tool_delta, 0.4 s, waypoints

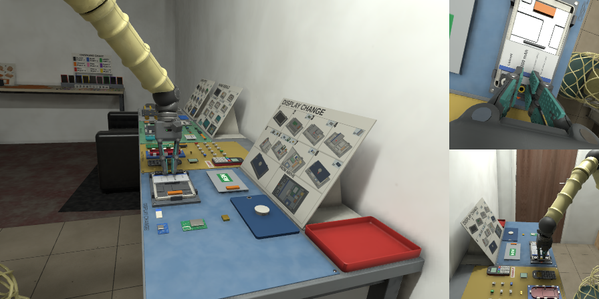R -161 315 817, 8 97 -24, -95 1 -30, 15. Base. Camera 354, 2 29 96, 100 -5 0

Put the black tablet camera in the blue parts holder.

R505499491499500500494 B500500500
